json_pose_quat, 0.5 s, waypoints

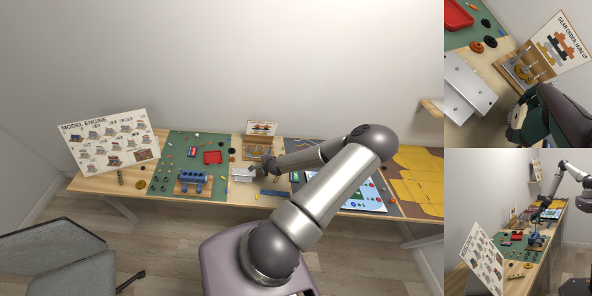R 462 -229 42, -3 -14 -99, 98 -20 0, 31, tips 15 14 125, 15 75 126, 6 44 63, -10 41 57, -22 41 52. Base. Camera 16 132 879, 61 -16 -78, -25 -97 0
{"arm": {"position": [0.462, -0.229, 0.042], "rotation": [0.044, 0.773, 0.630, -0.056], "gripper": 0.031, "thumb": [0.015, 0.014, 0.125], "index": [0.015, 0.075, 0.126], "middle": [0.006, 0.044, 0.063], "ring": [-0.010, 0.041, 0.057], "little": [-0.022, 0.041, 0.052]}, "base": [0.000, 0.000, 0.000]}

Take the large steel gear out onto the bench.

{"arm": {"position": [0.465, -0.226, 0.043], "rotation": [-0.082, 0.768, 0.627, 0.099], "gripper": 0.016, "thumb": [0.015, 0.026, 0.123], "index": [0.016, 0.065, 0.124], "middle": [0.006, 0.045, 0.063], "ring": [-0.010, 0.042, 0.056], "little": [-0.022, 0.042, 0.051]}}
